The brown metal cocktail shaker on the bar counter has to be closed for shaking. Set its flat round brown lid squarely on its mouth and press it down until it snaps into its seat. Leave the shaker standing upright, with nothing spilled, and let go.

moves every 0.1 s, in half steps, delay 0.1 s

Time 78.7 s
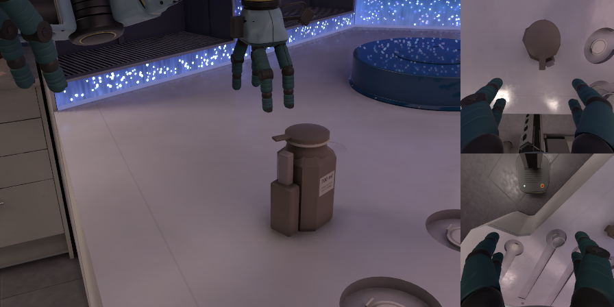C525 R449530343500600500539500592112t519434631i519566631m481566631r481434631e396489288 L510564447500600500538500407105t518561631i519439631m481439631r481561631e439534465

L494498499
hold
hold
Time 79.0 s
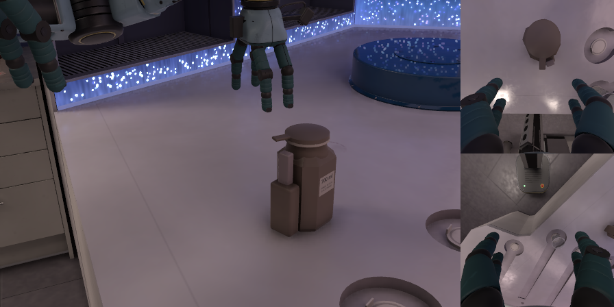C525 R448530343500600500540500592112t519434631i519566631m481566631r481434631e396489288 L509564447500600500538500407105t518561631i519439631m481439631r481561631e439534465

hold
hold
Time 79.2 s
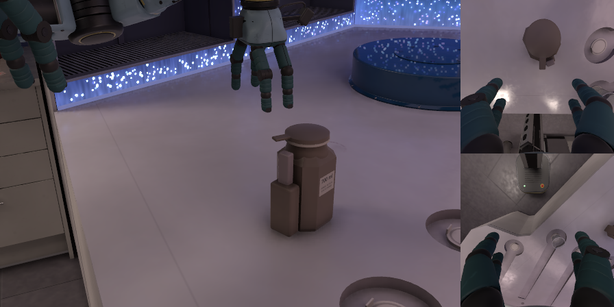C525 R449530343500600500540500592112t519434631i519566631m481566631r481434631e396489288 L509564447500600500538500407105t518561631i519439631m481439631r481561631e438534465

hold
hold
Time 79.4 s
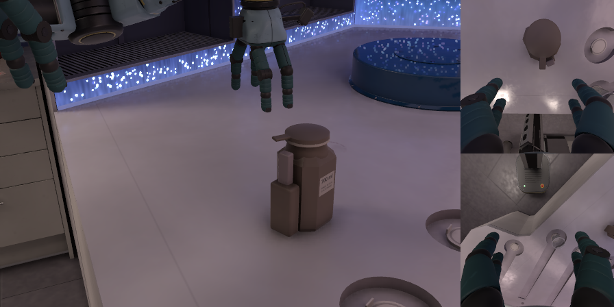C525 R449530343500600500539500592112t519434631i519566631m481566631r481434631e396489288 L509564447500600500538500407105t518561631i519439631m481439631r481561631e438534465

hold
hold
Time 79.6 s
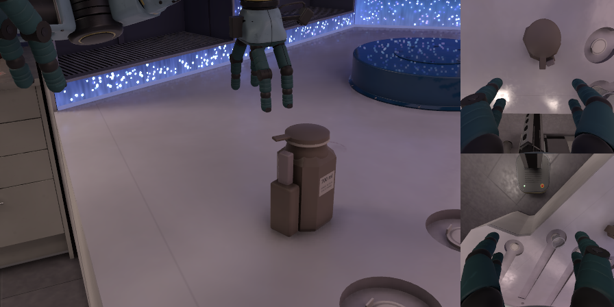C525 R449530343500600500539500592112t519434631i519566631m481566631r481434631e396489288 L509564447500600500538500407105t518561631i519439631m481439631r481561631e438534465

hold
hold
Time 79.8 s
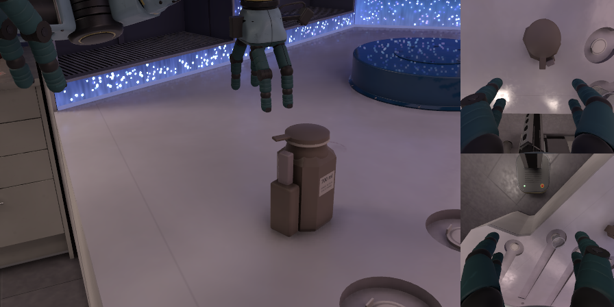C525 R449530343500600500540500592112t519434631i519566631m481566631r481434631e396489288 L509564447500600500538500407105t518561631i519439631m481439631r481561631e438534465

done
